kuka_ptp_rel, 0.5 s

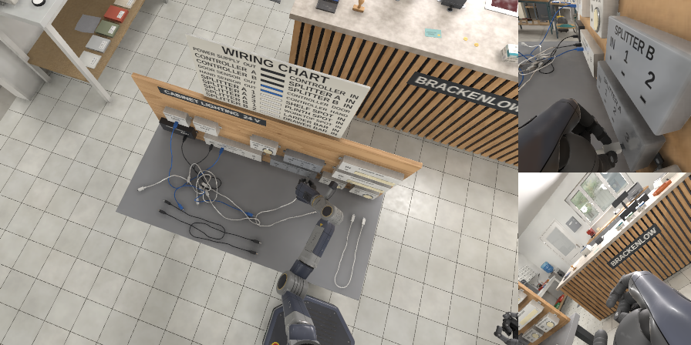R joints 67 27 5 71 83 -105 2, 400 -444 181, 34 93 -14, 94 -34 0, 18, tips 17 24 106, 17 71 108, 7 43 75, -10 40 66, -21 39 59. L joints 18 42 -31 61 -26 -72 119, 689 338 85, 64 2 -77, 2 -100 0, 1, tips 16 -36 124, 16 -58 126, 7 -45 62, -10 -43 56, -22 -42 51. Torso joints 670. Base. Camera 249 405 1402, 30 10 -95, 34 -94 0

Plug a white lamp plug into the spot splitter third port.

R: PTP_REL {A1 -0.09, A2 0.06, A3 -0.05, A4 -0.14, A5 -0.07, A6 0.14, A7 -0.04}
R: GRIP(18.8)
L: PTP_REL {A1 -1.31, A2 1.51, A3 0.28, A4 -2.59, A5 -0.15, A6 -0.35, A7 1.39}
L: GRIP(0.0)
L: SET_thumb({thumb_x 1.1, thumb_y -7.4, thumb_z -3.2})
L: SET_index({index_x 1.9, index_y 8.0, index_z -4.3})
